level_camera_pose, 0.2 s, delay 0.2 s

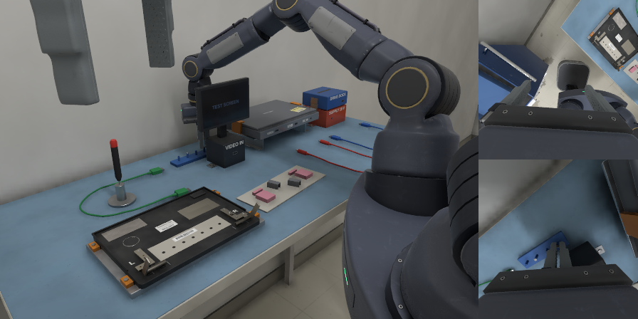R -114 398 1024, 0 100 0, 97 -1 24, 5. L -81 43 270, 0 100 0, 21 0 98, 110. Base. Camera 435, -1 40 92, 100 2 0
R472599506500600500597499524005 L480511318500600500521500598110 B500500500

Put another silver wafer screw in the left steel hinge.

R471588506500600500597500523000 L480511317500600500521500598110
